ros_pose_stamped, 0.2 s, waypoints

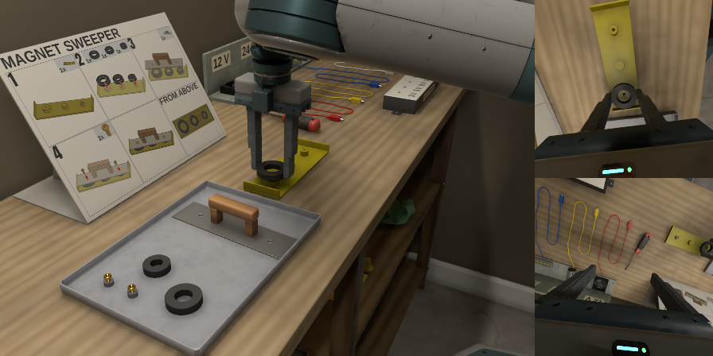R 694 -289 254, 0 0 -100, 0 100 0, 128. L 601 76 40, 0 0 -100, -98 19 0, 58. Camera 338 875 473, 28 -83 -48, -95 -32 0
right_pose: {position: {x: 0.6940, y: -0.2893, z: 0.2538}, orientation: {x: 0.000, y: -1.000, z: 0.000, w: 0.001}}
right_gripper: {position: 0.1280}
left_pose: {position: {x: 0.6011, y: 0.0758, z: 0.0405}, orientation: {x: 0.636, y: -0.771, z: 0.000, w: 0.002}}
left_gripper: {position: 0.0577}

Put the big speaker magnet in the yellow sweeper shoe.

right_pose: {position: {x: 0.6940, y: -0.2894, z: 0.2538}, orientation: {x: 0.000, y: -1.000, z: 0.000, w: 0.000}}
left_pose: {position: {x: 0.6008, y: 0.0759, z: 0.0376}, orientation: {x: 0.636, y: -0.771, z: 0.001, w: 0.002}}
left_gripper: {position: 0.0478}
